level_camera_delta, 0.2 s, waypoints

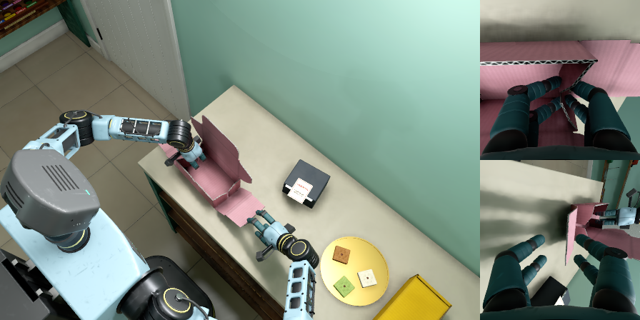R 66 1190 396, -50 62 61, -43 -79 45, 44, tips 18 -30 131, 19 31 131, -19 31 132, -19 -30 131. L -150 1229 650, 12 98 14, -65 -3 76, 0, tips 17 8 131, 19 -5 125, -19 0 126, -19 15 132. Base. Camera 1270, 0 89 46, 100 -1 0

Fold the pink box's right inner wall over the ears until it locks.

R501501501500500500499t500500500i500501500m500500500r500500500 L500509501498501500500t502478487i500517491m500522485r500461475 B500500500
